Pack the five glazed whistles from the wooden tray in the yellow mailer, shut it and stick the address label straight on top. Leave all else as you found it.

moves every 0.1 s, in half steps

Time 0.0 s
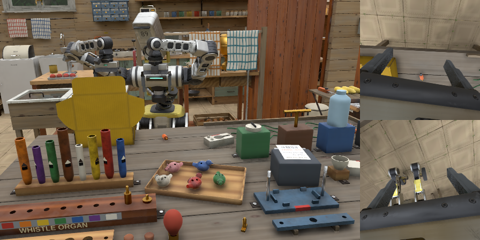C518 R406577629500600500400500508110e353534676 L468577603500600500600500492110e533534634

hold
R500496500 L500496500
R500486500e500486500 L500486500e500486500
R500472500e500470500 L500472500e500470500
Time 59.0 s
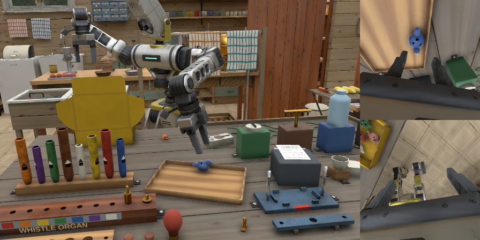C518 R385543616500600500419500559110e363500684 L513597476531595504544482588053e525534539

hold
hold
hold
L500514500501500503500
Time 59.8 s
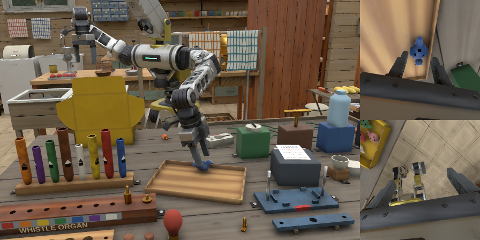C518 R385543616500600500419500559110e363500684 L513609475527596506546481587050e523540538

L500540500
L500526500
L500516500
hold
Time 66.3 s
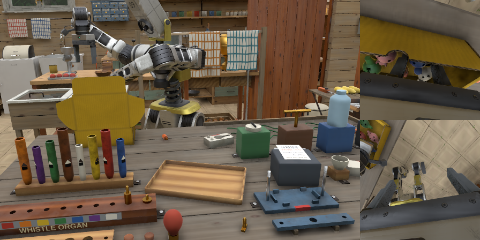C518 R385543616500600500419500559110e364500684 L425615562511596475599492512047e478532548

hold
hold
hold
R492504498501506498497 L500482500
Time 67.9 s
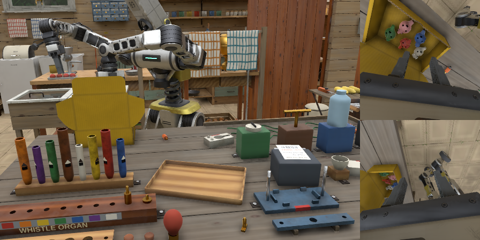C518 R355555609520598492480512597059e358510683 L424579566503599486587504549044e488514548

R447520486500536491492 L497472512506466514500
R447520486500536491500 L497470512508466515500
R445520485498536490492e490524484 L495470511508466515497
R446520483498536490500 L495472511507466512500
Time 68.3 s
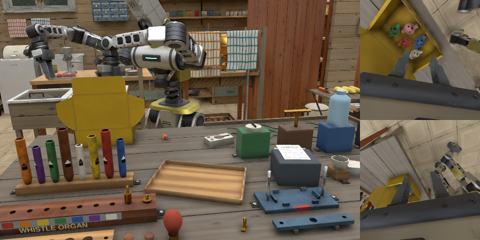C518 R343559605524596486508512599043e356513680 L423573569495599491571510570041e493511548

R449520486500534491497 L497472510507466512500
R460514490501528494500 L497470510506466514500
R475510492500518496500 L497470512506466514500
R488504497499508497500 L495470511506466514500
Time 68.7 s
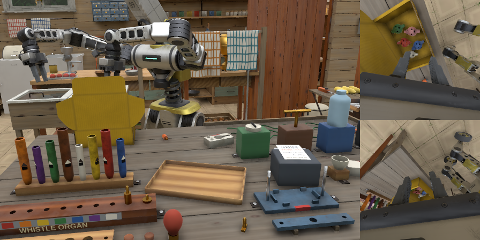C518 R335562603526595481528511595040e355516676 L422567570488599494552512584041e496509548

R496502498 L496474509507468512500
L497478507506476510500
L498486504504484506500
L499494502
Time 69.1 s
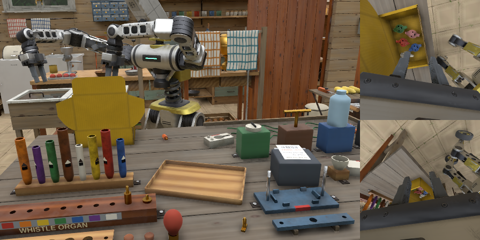C518 R334562603527594481530511595040e355516676 L421562572481598495531511594041e499507548

L499498502501498503500
hold
L500500500500500500500
B500500501
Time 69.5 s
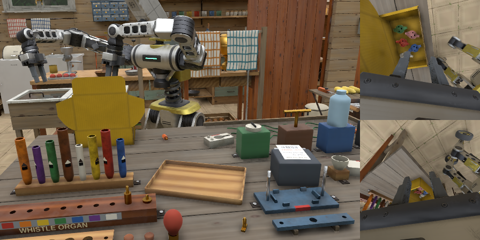C518 R334562603526594481530511595040e355516676 L421561573480598495530511595041e499507548

B500500509
B499500523
B498500540
L504500497 B497500554
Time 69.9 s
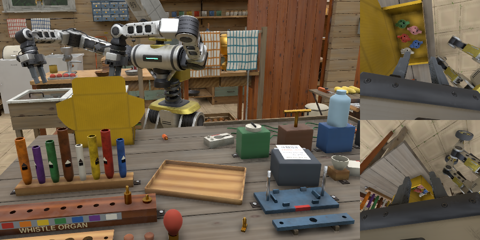C518 R338562594528594482524511597040e355516668 L427561569480598494524511596041e506507550

R502500496 B497500563
B497500568
B497500568
B498500564
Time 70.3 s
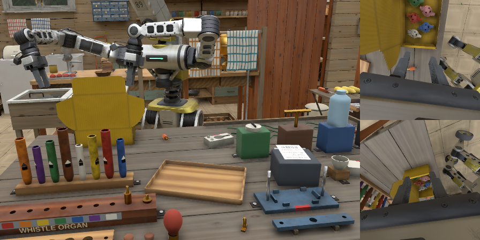C518 R352563571530594488506511599040e355516644 L443561563482598490507511599041e527507559

B498499556
B498499544
R499500502 B499500528
R498500504 B500500511
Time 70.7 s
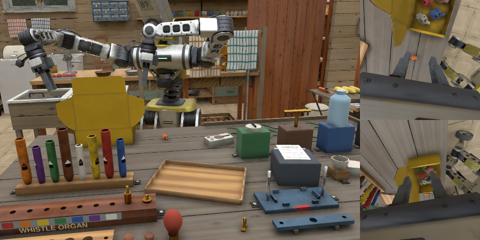C518 R367562553532595493490511599040e358516628 L459561559483598488491511599041e540507567

R496500503 L497500501e496492503
hold
hold
hold
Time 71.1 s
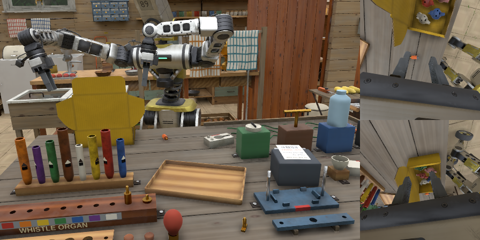C518 R367562553532594492490511599040e358516629 L459561559484598488491511599041e540506568

hold
hold
R506502483 L499500484
R515504460 L499502464
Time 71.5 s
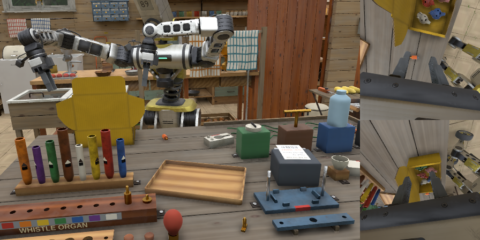C518 R367562553532594492490511599040e358516627 L459561559484598488491511599041e540506567

R524510432 L500508440
R528514414 L499510424
R523514424 L500510431500498500500
R514510447 L502508454
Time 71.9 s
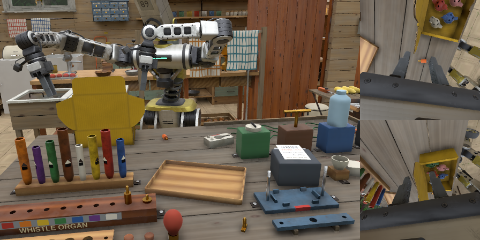C518 R373565536532594493490511599040e368518611 L459563544484598488490511599041e538510565

R505504476 L501504480
R502502492
L500500500
hold
hold
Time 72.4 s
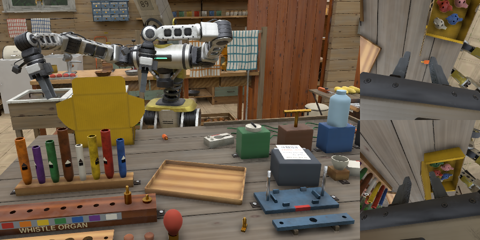C518 R373566533532594493490511599040e371519607 L459564542484598488490511599041e538511565

R502506501502500501500 L498506499502500501500
R504514502504500500500 L498514499504500500500
R509528500506500501500 L496526500506500501500
R512538499508500502500 L494534499509500500500
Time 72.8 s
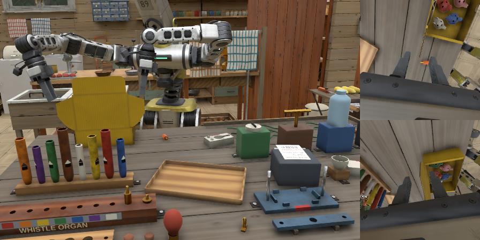C518 R374568533532595495490509599040e372521606 L459566541484598490490509599041e538513564

R515544501511500501500 L492540498511500501500
R513542502511500501500 L494540499511500501500
R511532501 L496530498506500501500
R506520501504500502500 L498516499504500502500
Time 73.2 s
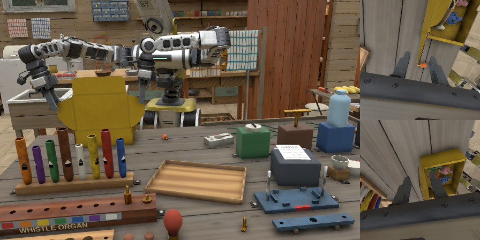C518 R377577533531595501490502599040e373524603 L457574541483599497490501600041e536518562

L497508501
hold
L500500500
R500500500501500498497 L500498500500500500497
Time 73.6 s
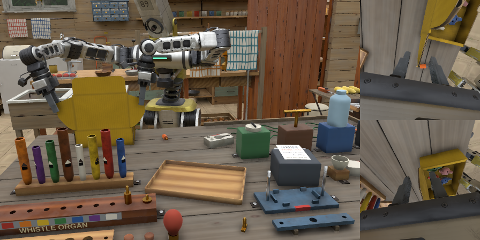C518 R377578533530595502490501600040e374525603 L457576541482598498490500600041e536518562

hold
R500500500500500500497
L500500500500500500497
R500500500500500500497
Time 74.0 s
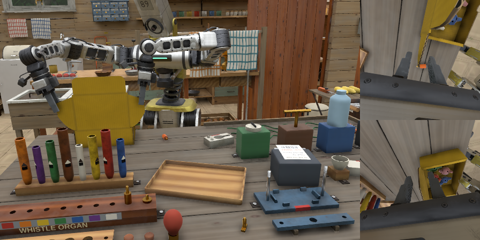C518 R377578533531595502490501600034e374525603 L457575541482598498490500600035e536518562

L500500500500500500497
R500500500500500500497
L500500500500500500497
R500500500500500500497
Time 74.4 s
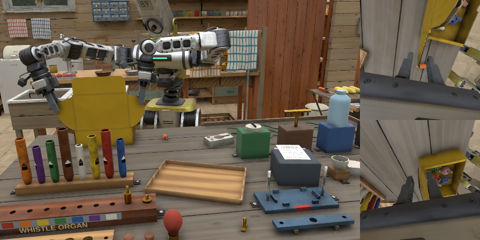C518 R377578533531595503490501600028e374525603 L457575541482598498490500600029e536518562

L500500500500500500497
R500500500500500500497
L500500500500500500497
R500500500500500500497
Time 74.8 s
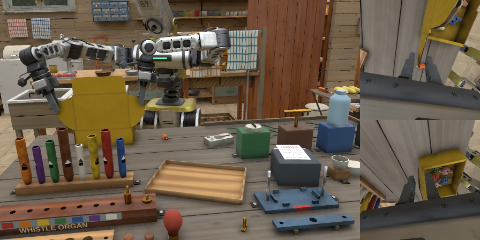C518 R377578533531595503490501600022e374525603 L457575541482598498490500600023e536518562

R500500500 L500500500500500500497
R500500500500500500497
L500500500500500500497
R500500500500500500497
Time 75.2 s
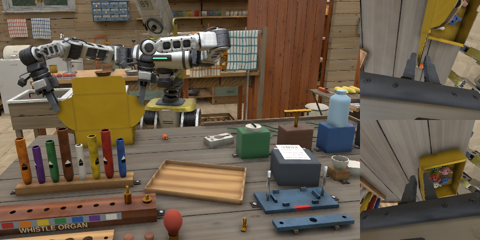C518 R377578533531595503490501600016e374525603 L457575541482598498490500600017e536518562

L500500500500500500497
R500500500500500500497
L500500500500500500497
R500500500500500500497
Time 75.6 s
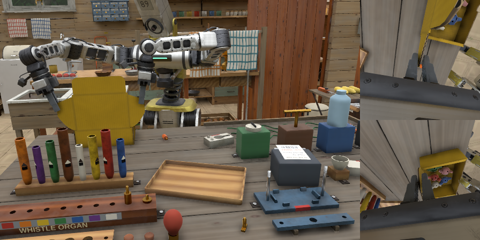C518 R377578533531595503490501600010e374525603 L457575541482598498490500600011e536518562

L500500500500500500497
R500500500500500500497
L500500500500500500497
hold
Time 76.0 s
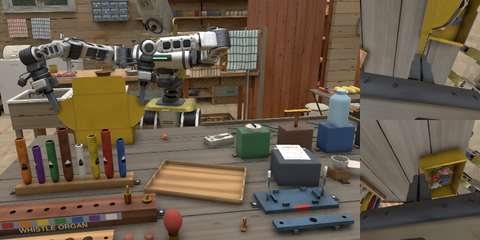C518 R377578533531595503490501600002e374525603 L457575541482598498490500600002e536518562

hold
hold
R500500500500500500507
hold
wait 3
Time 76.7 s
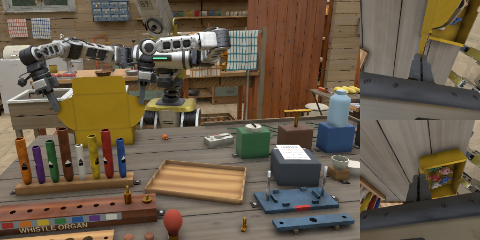C518 R377578533531595503490501600002e374525603 L457575541482598498490501600002e536518562

R501500503500506500500 L501500503500494500500
R499500506500512500500 L499500506500486500500
R500500513500522500500e475480528 L497500510500478500500e497486505
R500500518500532500500 L496500513502470501500e495480506
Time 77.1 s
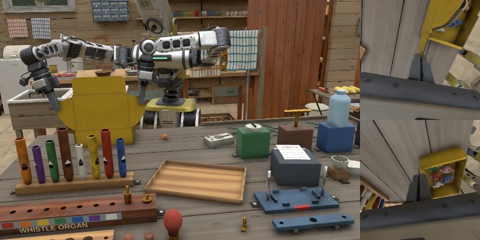C518 R377578535531595500499501600002e371523606 L457575542483598496481501598002e536517562

R502500519500536500500 L495500515502464501500e496486505
R504500520500536500500 L495500515500462500500e493486505
R507500519500538500500 L493500514500462500500
R507500519501538498500e471498542 L493500514500464500500
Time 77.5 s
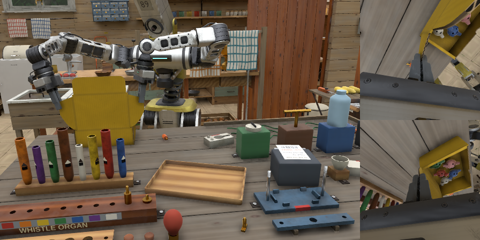C518 R378578538530595492523501597002e364519615 L456575545484598492458501591002e535513563

R507500517501536498500e473504538 L491500514502464501500
R509500518498536499500 L489500513502462501500
R511500519498538499500 L487500514500462500500
R512500517499538497500e482502533 L487500514500462500500
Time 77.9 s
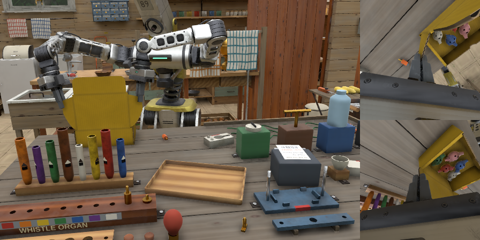C518 R380579543526595483552501585002e359519624 L454575548487598487432501573002e532510565

R513500515501536498500e484504528 L488500512500464500500
R513500515498536499500 L486500511500464500500
R514500513498536499500 L484500510500464500500
R514500513498538499500e490506522 L484500510500462500500
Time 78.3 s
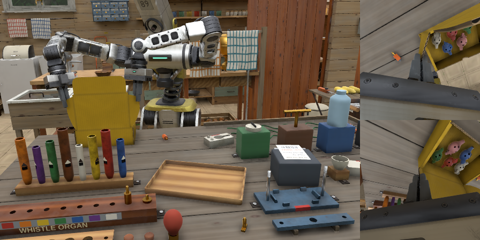C518 R382579546521595476574501568002e356518630 L451576551491598483415501552002e526507566

R516502512499538497500 L484502510499462502500
R516502512497536496500 L485502508499464502500
R516502512496536498500 L483502507497464501500
R517502510496536498500 L483502507497464501500
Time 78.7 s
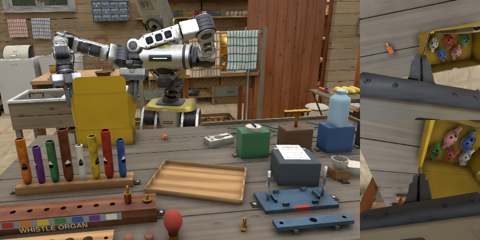C518 R386579549514594469589501545002e355519634 L448576553496598480404501527002e520505568

R517502510497536496500e496504509 L483502507496464503500
R518502509497538496500e495506506 L483502507496464503500
R518504509495538497500 L482504505495464502500
R518506509493536497500 L484504506492466503500
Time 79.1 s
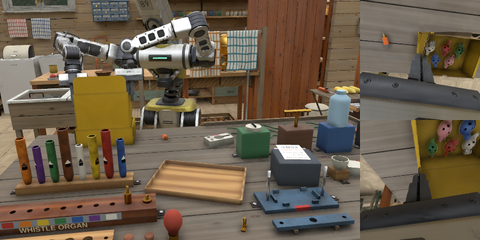C518 R389579550507593464598501522002e354519635 L445576554500597477400501503002e513503571

R514510511489530495500 L485506508488470503500
R511514514485522495500e484528524 L488510512484476501500
R504520520476512495500e477542542 L490516520476486499500
R499526521469504496500 L494520526468496498500
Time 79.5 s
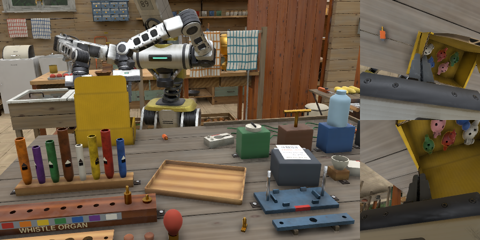C518 R392581553502588453600499502002e351524641 L442578556505594467402499482002e505500575

R498530523464500496500 L496524527466500497500
R496532522466498497500e480562568 L498526523466502497500
R493532519467494500500e489558564 L500528522467504495500e451506528
R492530516471490501500e495546557 L501526521468506493500e457522515
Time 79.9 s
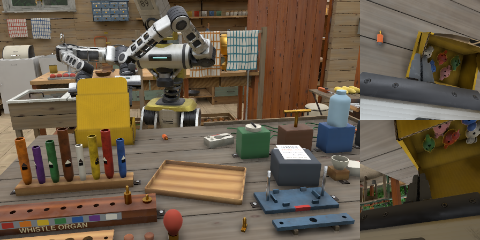C518 R391587558505569428600498504002e347536655 L441584562507580440401497484002e494497583

R493524510479490503500e499532544 L501520516476506495500e468524507
R495516506488492503500 L499512511484504497500e479516503
R498508504495496502500 L500506504
R499504502 L499502502
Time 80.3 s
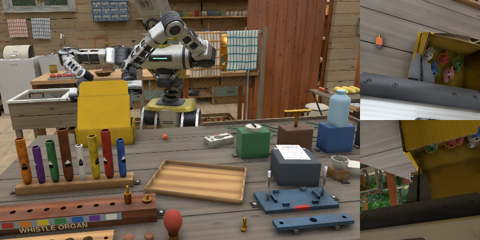C518 R390591559508560420599500510002e347540662 L442587564508571430401498487002e489501584

hold
hold
L500500500500502500520
hold
hold
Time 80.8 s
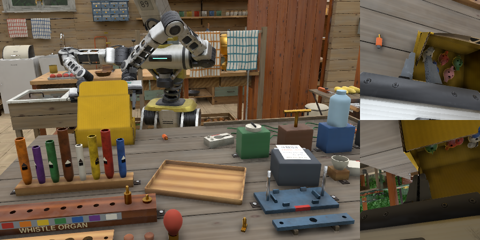C518 R390591559508560420599500510002e347540662 L442587564507571430401498488022e489501584

hold
L498496504
L498488513e502502496
L500476522501502498500e510502489
L502468528502508496500e518494491
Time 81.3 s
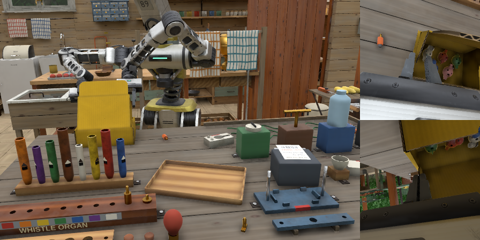C518 R390591559508560420599500510002e347540662 L441584567507571430401499488022e490501583

L508464526505516494500
L514466518507526490500
L518470509508532488500
L519472507509534486500
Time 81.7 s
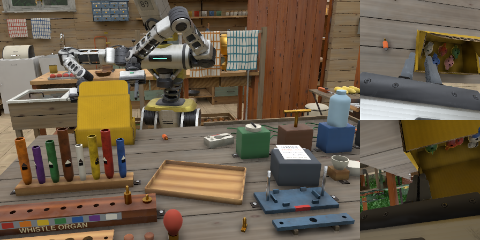C518 R390591559508560420599500510002e347540662 L444577571500574433400505506022e498497582

L519472507509534486500
L518472504509534486500
L517472502509534486503
L513472500509534486500
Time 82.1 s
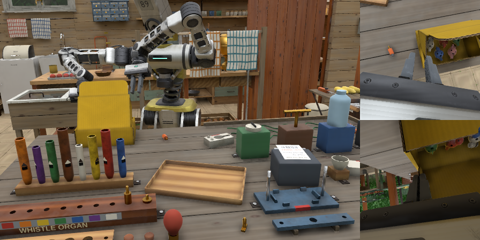C518 R390591559508560420599500510002e347540662 L448571572491579439406514532025e510493579

L511474496509534486500
L507474490509534486500
L502472486511534486505
L501472480510534485500
